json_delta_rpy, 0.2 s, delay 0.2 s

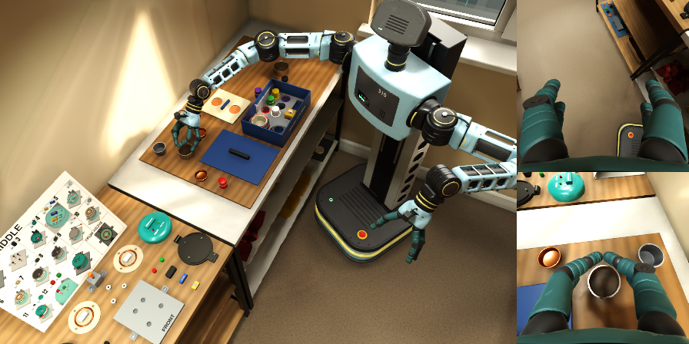R 720 -373 89, 66 26 -71, 36 -93 0, 0, tips 19 -8 131, 19 8 131, -19 44 131, -19 -44 131. L 403 417 211, 61 5 -79, 9 -100 0, 112, tips 19 66 131, 19 -66 131, -19 -66 131, -19 66 131. Base. Camera 937 683 1316, -26 -51 -82, -84 54 -7

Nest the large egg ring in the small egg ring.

{"right": {"position": {"x": 0.2, "y": -0.7, "z": -11.5}}}
